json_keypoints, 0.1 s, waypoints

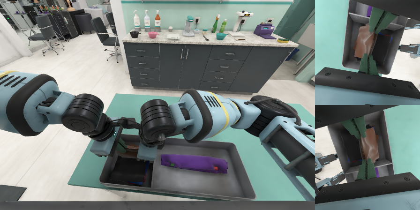R 343 47 941, 6 22 -97, 99 -11 4, 3. L 352 128 939, 0 -21 -98, -99 11 -3, 3. Base. Head 0 46. Camera 179 0 1346, 70 0 -72, 0 -100 0
{"right": {"points": [335.9, 20.1, 1057.3, 331.9, 48.0, 940.0, 355.1, 45.5, 941.0]}, "left": {"points": [351.6, 153.0, 1055.8, 340.3, 128.8, 938.2, 363.4, 126.3, 938.8]}, "base": [0.0, 0.0, 0.000], "head": [-0.001, 0.801]}

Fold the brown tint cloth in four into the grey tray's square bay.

{"right": {"points": [336.3, 16.6, 1057.4, 330.9, 44.0, 940.1, 354.6, 41.5, 940.9]}, "left": {"points": [349.9, 146.9, 1055.9, 338.5, 122.8, 938.3, 361.9, 120.3, 938.9]}, "base": [0.2, -0.4, 0.000], "head": [-0.006, 0.800]}
